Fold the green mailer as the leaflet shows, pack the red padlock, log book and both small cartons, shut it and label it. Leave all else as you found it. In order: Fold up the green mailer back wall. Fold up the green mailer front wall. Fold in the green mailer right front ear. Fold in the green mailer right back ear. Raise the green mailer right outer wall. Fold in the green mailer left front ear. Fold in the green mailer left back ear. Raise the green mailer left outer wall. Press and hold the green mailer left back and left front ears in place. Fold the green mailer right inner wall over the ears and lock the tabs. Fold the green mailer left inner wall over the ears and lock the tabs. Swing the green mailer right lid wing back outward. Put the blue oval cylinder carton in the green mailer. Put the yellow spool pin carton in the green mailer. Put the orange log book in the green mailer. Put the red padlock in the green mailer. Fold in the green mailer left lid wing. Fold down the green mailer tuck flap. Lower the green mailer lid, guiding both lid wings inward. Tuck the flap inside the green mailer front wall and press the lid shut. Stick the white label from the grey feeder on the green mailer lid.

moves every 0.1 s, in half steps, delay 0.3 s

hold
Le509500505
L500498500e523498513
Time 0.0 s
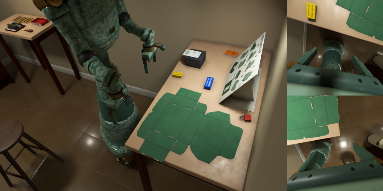C544 R446692422499600500458500409110e407647481 L482705527500600500458500409110e445650589

Le532498518
hold
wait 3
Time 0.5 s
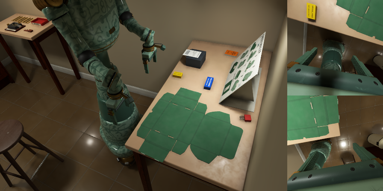C544 R447692422499600500458500409110e407647481 L482705527500600500458500409110e450650591

B500499500
B499497501
B498494503
B496490505
B495487506
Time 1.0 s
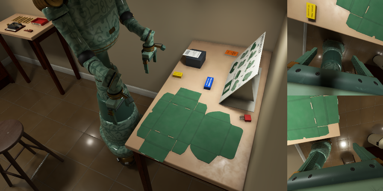C544 R446692422499600500458500409110e407647481 L482705527500600500458500409110e450650591

B494484507
B494482508
B493479509
B492476510
B491473511
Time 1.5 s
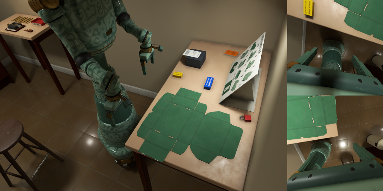C544 R444692417499600500460500408110e403647475 L477705523500600500460500408110e444650587

B490471513
B489468514
B488466515
B488464515
B488462516
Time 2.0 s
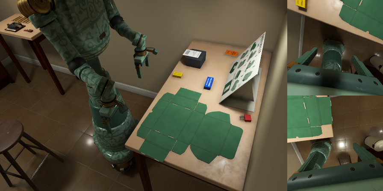C544 R440692408499600500464500407110e396647465 L468705515500600500464500407110e432650578

B487460517
B486459518
B486458518
B486457519
L500500500 B485456519
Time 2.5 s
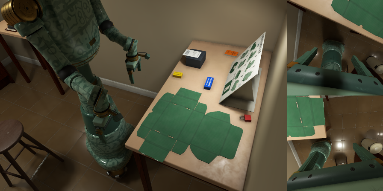C544 R435692397499600500469500405110e389647452 L458705505500600500469500405110e420650567

B485456519
B485455519
B485454520
B485454520
B485455520
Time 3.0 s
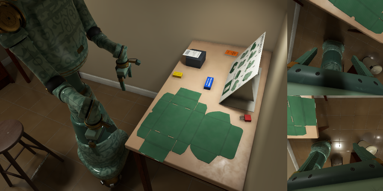C544 R429692382499600500475500403110e380647435 L445705492500600500475500403110e403650551

B485456519
R499498502 B485456519
B485456519
B486458518
B487460517
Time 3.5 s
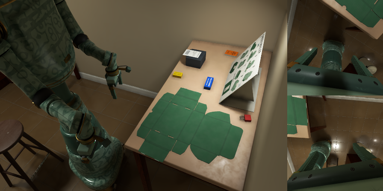C544 R424692365499600500483500401110e370647411 L431705475500600500483500401110e383650529

B487461517
B487462517
B488464516
B489466514
B489469513
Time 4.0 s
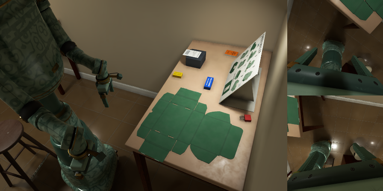C544 R421692352499600500489500401110e365647397 L422705462500600500489500401110e372650515

B490471513
B491474512
B492476510
B493479509
B494481508
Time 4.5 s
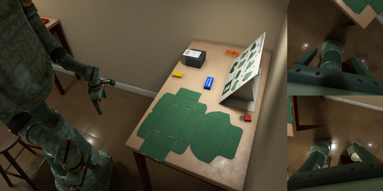C544 R419692339499600500494500400110e361647380 L414705450500600500494500400110e360650498

B494485507
B495488505
B497491504
B498493503
hold
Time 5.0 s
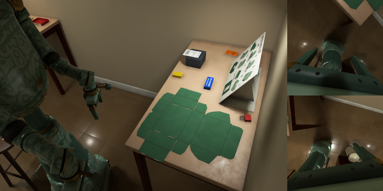C544 R419692333499600500497500400110e359647373 L410705444500600500497500400110e356650491

hold
hold
hold
R500498500498498499500
R505496493495494502500
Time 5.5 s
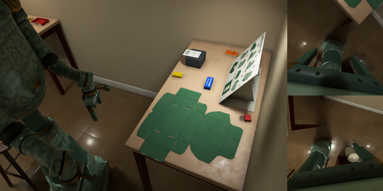C544 R419692332499600500497500400110e359647370 L410705442500600500497500400110e354650489

R511492487488484504500
R520486482479474505500e519492501
R529476475471462508500e526488505
R541462466463452514500e533484504
R550446457452442518500e536480501
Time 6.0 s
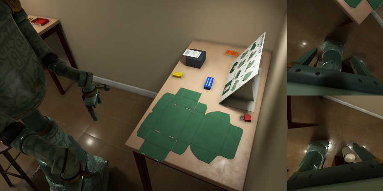C544 R420691330498600494505494400110e359647369 L410705442500600500497500400110e354650489

R561428451441434525500e538478501
R575400447432426532500e544472502
R589368450422422541500e549468501
R601332459410420552500e551462502
R609296477398424562500e551458500
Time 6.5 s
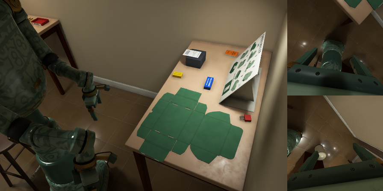C544 R433677319495588452555463425110e368642370 L410705442500600500497500400110e354650489

R617258506384432574500e553452501
R620230545371446582500
R616208595355462589500
R605202651341484592500
R591218707328512587500
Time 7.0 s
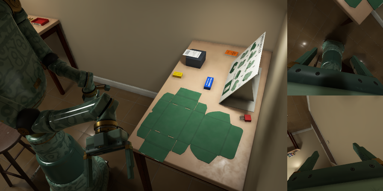C544 R464620316517510402598493516110e384629370 L410705442500600500497500400110e354650489

R568252755318540574500
R535304776316568550500e536432484
R494360771322590518500e527440469
R462420749333602484500e519448460
R449480731342606455500e514452456
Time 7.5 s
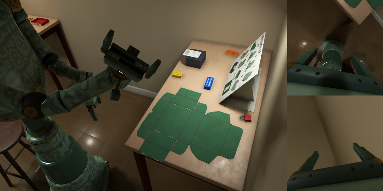C544 R485558363537419454573555461110e395615372 L410705442500600500497500400110e354650489

R453538709348606432500e511454455
R465588677354600411500e508452456
R478624637363588393500e507448458
R494648590370574380500
R508658546373558373500
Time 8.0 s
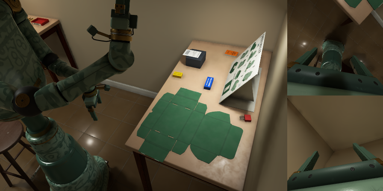C544 R477551427519429568479429433110e400599361 L410705442500600500497500400110e354650489

R521650508378540371500
R529628481385522375500
R536596462394506385500
R544570446401498394500
R549552433404492402500
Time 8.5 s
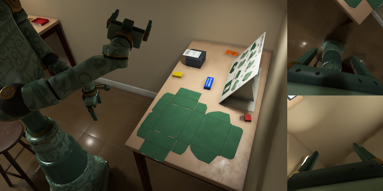C544 R479586438524502597406477524110e400590354 L410705442500600500497500400110e354650489

R548538424409490412500
R547522421416488423500
R544510423421486432500
R541500426428484441500
R534492434436486450500
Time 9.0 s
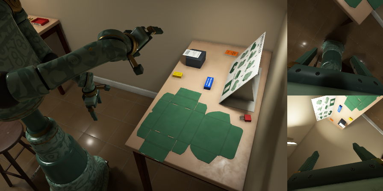C544 R491601422546549574431572495110e400577349 L410705442500600500497500400110e354650489

R528488442445488460500
R523486451454490468500
R519488460464492476500
R512492473476494484500
R506494485486498491500
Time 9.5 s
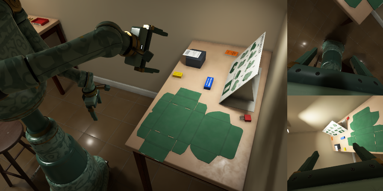C544 R500600403565560547474575439110e399567347 L410705442500600500497500400110e354650489

R502496494493500495500
R500498500498500499500
hold
hold
hold
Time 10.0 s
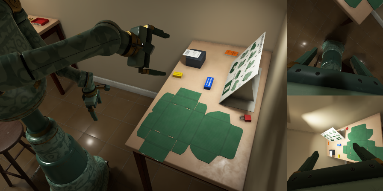C544 R502598399569560541482569429110e398565346 L410705442500600500497500400110e354650489

L503498499
L509492493498504499500
L522482482495510496500e526490505
L535472475491516495500e543484510
L545464470492520493500e556478510
L554456465490524492500e567470510
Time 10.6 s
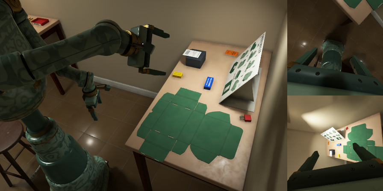C544 R502598399569560541482569430110e398565346 L411704441500600499495499400110e357649489

Re501506498 L561446463490528492500e577460512
L566438467491532490500e586450515
R498500499 L568432472493532491500e589440519
L571426482495530492500e591426519
L576418492497528492500e590412521
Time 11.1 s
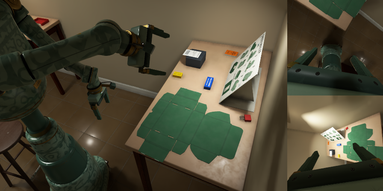C544 R502598399569560541482569430110e399566346 L423695434505600492477493403110e370643491

L578412502499526491500e586402522
L580406513499522491500e577396523
L583398525501518492500e567386525
L582390533501512492500e557380526
L581384541500506489500e545380528
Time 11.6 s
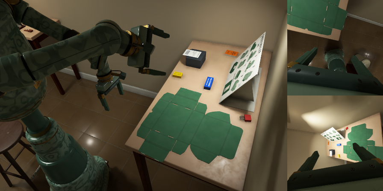C544 R502599399569560541482569430110e398566346 L444674430511599487450494414110e397617497

L577380544498502489500e533382525
L572378547498500489500e521386523
L564376546496498488500e513392522
L557382543493496489500e505402521
L549390540493494489500e498416516
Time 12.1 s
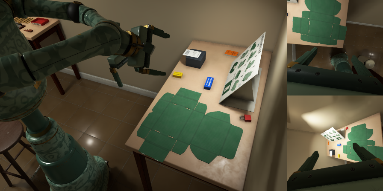C544 R502598399569560541482569430110e398566346 L464648439517597486444498417110e407593502

L539402534493494489500e494428515
L527420530495496490500e496442511
L519438522497496492500e495460509
L512460513498498495500e497474503
L506480507
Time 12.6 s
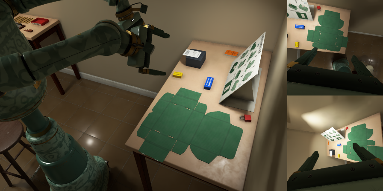C544 R502598399569560541482569430110e398566346 L479619450528594482447500415110e408568507

hold
hold
hold
hold
hold
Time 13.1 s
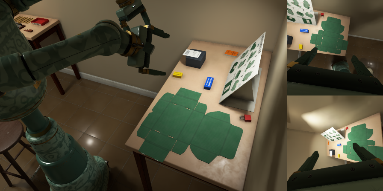C544 R502598399569560541482569430110e398566346 L482610453532593481448500414110e407562508

L496498499
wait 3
R498500499 L497502501
R498506499e500508500 L497506501e501512503
R500512500e500518500 L497512501e501524503
R499520502e502526501 L500520500e502534501
R499526502e500530500 L500526500e502538501
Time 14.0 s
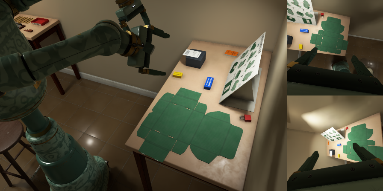C544 R502598399569560541482569430110e398566346 L482610453532593481448500414110e407562508

R498534499e501536498 L500534500e502544501
R498538499e501542498 L498538499e501548503
R498542499e501544498 L498542499e503552503
R497550501e503546499 L497550501e503554503
R499548502e503548499 L499548502e504554501
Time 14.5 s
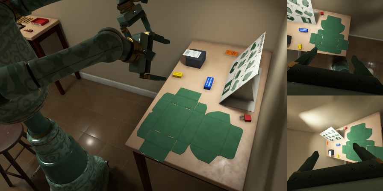C544 R502605399569560541482569430110e399573346 L482616453532593481448500414110e408571509

R499546502e503548499 L499546502e502552501
R500544500e501546498 L500544500e502550501
R498546499e501548498 L498546499e504552501
R498544499e501548496 L498544499e504552501
R498546499e501548496 L498546499e503554503
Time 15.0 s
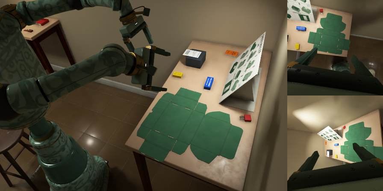C544 R502617399569560541482569430110e399585345 L482628453532593481448500415110e408585509

R500546500e503548497 L500546500e503552503
R500544500e503546497 L500544500e503548503
R498542499e503544497 L500542500e503548503
R498544499e504546495 L498544499e505552504
R498548499e504548495 L497548501e506552507
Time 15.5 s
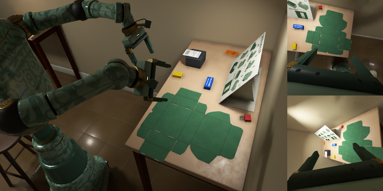C544 R502631399569560541482569430110e400600344 L482642453532593481448500415110e409601510

R499548502e504548495 L499548502e504552506
R499540502e506544496 L499542502e505546504
R498538499e503540497 L500538500e505546504
R498536499e504538495 L498534499e506540502
R498538499e503538497 L498538499e507538505
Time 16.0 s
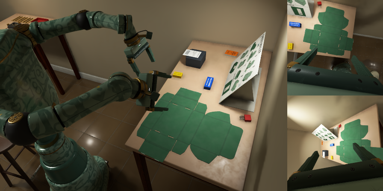C544 R502643399569560541482569430110e400612343 L482654453532593481448500415110e410614511

R499538502e504540495 L500540500e505542504
R500538500e504538495 L500538500e505542504
R500534500e504534495 L498534499e505538504
R498532499e504532495 L498532499e505536504
R498528499e504530495 L497528501e507532505
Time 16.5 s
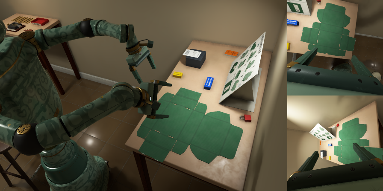C544 R502652399569560541482569430110e401620342 L482663453532593481448500415110e412622512

R498536499499500502500e504538495 L499534502e507540505
R499538502e506538496 L499536502e507540505
R499534502e505536493 L500536500e507538505
R498538499e505540491 L500538500e509540505
R498542499e506544489 L498542499e509548505
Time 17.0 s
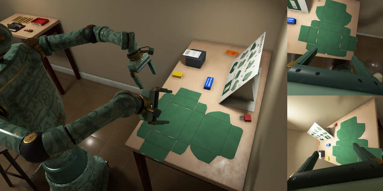C544 R503662399568561541482568429110e402631340 L482673453532593481448500415110e413634514

R500544500e505546491 L498544499e508550507
R500540500e505542491 L500540500e508544507
R498538499e505540491 L499540502e509542505
R497534501e505536491 L497534501e509538505
R500534500e505536491 L498534499e509538505
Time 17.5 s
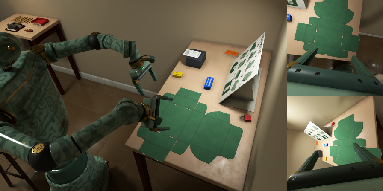C544 R503673399568561541481568429110e404642338 L482684453532593481448500415110e415646515

R500536500e505540491 L498536499e511540506
R498540499e506542489 L500538500e511544506
R497540501e506542489 L500538500e510544508
R497540501e506542489 L497540501e510544508
R498536499e506540489 L497538501e510540508
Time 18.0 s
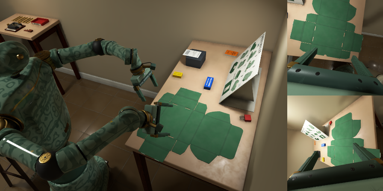C544 R503682399568561541481568429110e405652336 L482693453532593481448500415110e418657517

R498534499e506540489 L499536502e510540508
R497536501e508542490 L498536499e512540507
R499534502e508542490 L498534499e512540507
R500526500e508540490 L498528499e512536507
R498518499501500498500e505530491 L497518501e511528506
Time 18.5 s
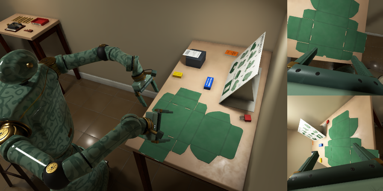C544 R502693399568561541481568429110e407663333 L482704453532593481448500415110e420667520

R496512500e503522493 L497512501e507518505
R497504501e500510496 L498504499
R497500501e502506501
hold
hold
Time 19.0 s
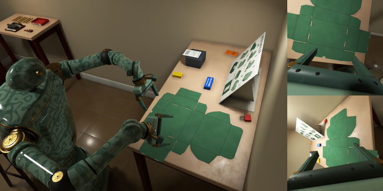C544 R502698399569560541482569430110e408670331 L482709453532593481448500415110e422673521

hold
hold
L525534501501498498500
L554568503
L571588505
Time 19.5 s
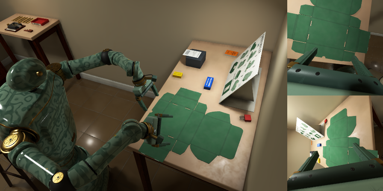C544 R502698399569560541482569430110e408670331 L482709453532593480448500415110e422673521

L570584503
L568584502
L565582503498498499500
L548576503
L527564502
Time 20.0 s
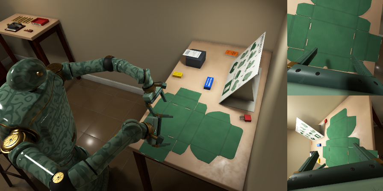C544 R502698399569560541482569430110e408670331 L496727453532593481448500414110e425684510

L511544500
L502526501
L500518500501500498500
L499516502
hold
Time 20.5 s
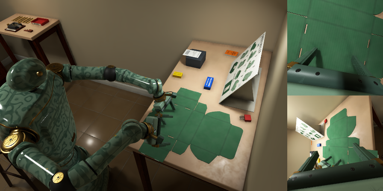C544 R502698399569560541482569430110e408670331 L505742454532593481449499414110e425690502

hold
L487514506
L476512512502498501500
L470512517
L468510518
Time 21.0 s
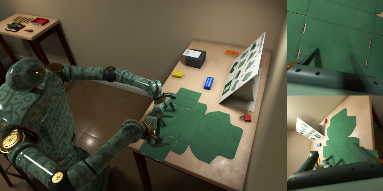C544 R502698399569560541482569430110e408670331 L505744454533592481449500414110e425691502

L468510518503500503500
L468510518503498503500
L470510518
L470510518
L470510518e490498533
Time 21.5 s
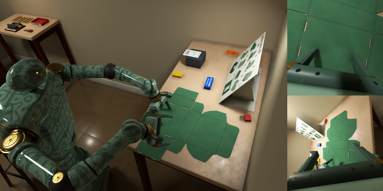C544 R502698399569560541482569430110e408670331 L499744457534592481450500413110e423693512

L468510516501498503500
L468510518
L468510518
L468510516503498503500
L468510516
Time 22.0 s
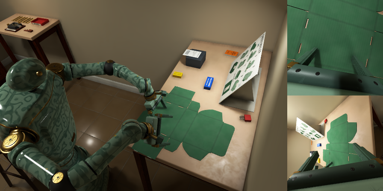C544 R502698399569560541482569430110e408670331 L491744461534592481452500412110e420693523

L468510516
L468510518502500501500
L468510518502498501500
L468510518
L470510517
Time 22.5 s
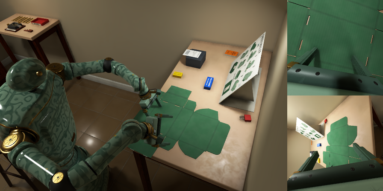C544 R502698399569560541482569430110e408670331 L485744464534592482453500412110e418693528

L470510517503500503500
L479510511
hold
hold
hold
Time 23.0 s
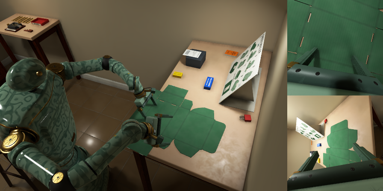C544 R502698399569560541482569430110e408670331 L478744467535592482454500411110e414693535

L499484502
L503466499502504501500
L512474492500508500500
L515504489502510501500
L512520492502508501500
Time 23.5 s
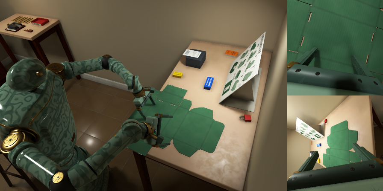C544 R502698399569560541482569430110e408670331 L477742468534592483454500411110e414693535

L505520498
L500516500
L497514501
R498500499 L497510501
L497510501500500500500
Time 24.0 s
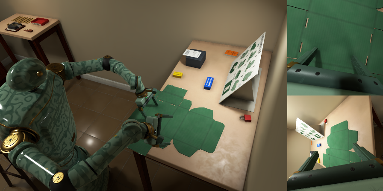C544 R502698399569560541482569430110e408670331 L480743466532593481449500414110e416693533

hold
hold
R510542502500500500465 L487510506
R520584503 L477510510502498501500
R526608505 L473510515502496501500
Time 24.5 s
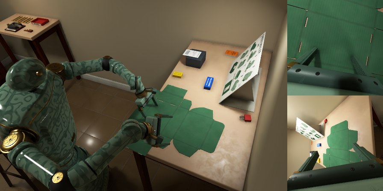C544 R502698399569560541482569430110e408670331 L479744466533592480449500414110e415693533

R524596505500502500500 L470512518
R514562503 L469512520504496501500
L470512518
L470512518503498503500
L468512518503498503500
